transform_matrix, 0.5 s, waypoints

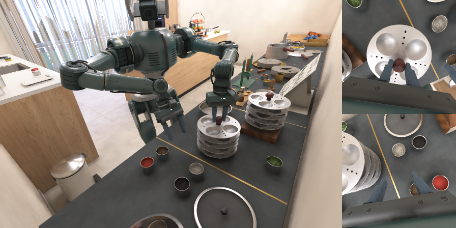R 468 -181 908, 47 4 -88, 8 -100 0, 64. L 536 -5 942, 0 0 -100, -51 -86 0, 31. Base. Camera 925 -500 1350, -72 46 -52, 58 81 -7
right matrix: 0.881 0.082 0.465 0.468 0.071 -0.997 0.040 -0.181 0.467 -0.002 -0.884 0.908; gripper: 0.064
left matrix: 0.862 -0.508 0.005 0.536 -0.508 -0.862 -0.002 -0.005 0.005 0.000 -1.000 0.942; gripper: 0.031
base: 0.000 0.000 0.000

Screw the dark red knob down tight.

right matrix: 0.882 0.082 0.465 0.468 0.071 -0.997 0.040 -0.180 0.467 -0.002 -0.884 0.908
left matrix: -0.067 -0.998 0.003 0.536 -0.998 0.067 -0.012 -0.005 0.012 -0.004 -1.000 0.942; gripper: 0.028
